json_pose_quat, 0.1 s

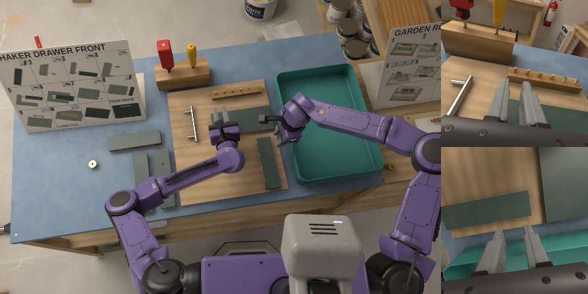R 504 -77 954, -2 14 -99, 99 12 0, 30. L 614 112 934, 93 12 -34, 13 -99 0, 20. Base. Camera 86 125 2066, 33 -1 -94, -4 -100 0
{"right": {"position": [0.504, -0.077, 0.954], "rotation": [0.053, -0.661, -0.747, -0.047], "gripper": 0.030}, "left": {"position": [0.614, 0.112, 0.934], "rotation": [0.037, -0.817, -0.055, -0.572], "gripper": 0.020}, "base": [0.000, 0.000, 0.000]}

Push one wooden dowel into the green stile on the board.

{"left": {"position": [0.623, 0.113, 0.932], "rotation": [0.035, -0.816, -0.053, -0.574]}}
